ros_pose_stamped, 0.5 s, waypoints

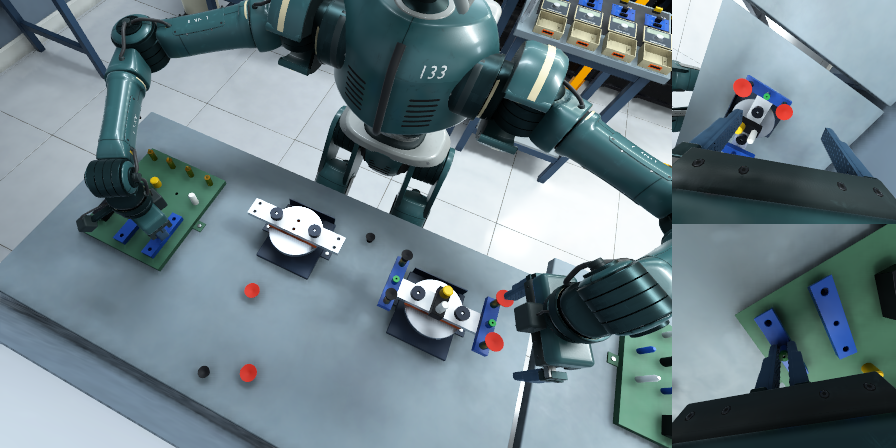R 474 -352 42, -1 -2 -100, -26 -97 2, 12. L 406 346 216, -1 1 -100, 94 33 -1, 110. Base. Camera 629 108 757, -44 -15 -89, -43 90 6
right_pose: {position: {x: 0.4737, y: -0.3516, z: 0.0415}, orientation: {x: 0.992, y: -0.129, z: -0.002, w: 0.011}}
right_gripper: {position: 0.0117}
left_pose: {position: {x: 0.4058, y: 0.3464, z: 0.2158}, orientation: {x: -0.577, y: -0.817, z: 0.000, w: 0.005}}
left_gripper: {position: 0.1100}
base: {forward: 0.0000, left: 0.0000, turn_left: 0.000}

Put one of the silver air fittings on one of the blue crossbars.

right_pose: {position: {x: 0.4733, y: -0.3515, z: 0.0306}, orientation: {x: 0.992, y: -0.125, z: -0.005, w: 0.006}}
right_gripper: {position: 0.0007}
left_pose: {position: {x: 0.4078, y: 0.3458, z: 0.2161}, orientation: {x: -0.577, y: -0.817, z: 0.000, w: 0.006}}
base: {forward: -0.0006, left: -0.0001, turn_left: 0.000}
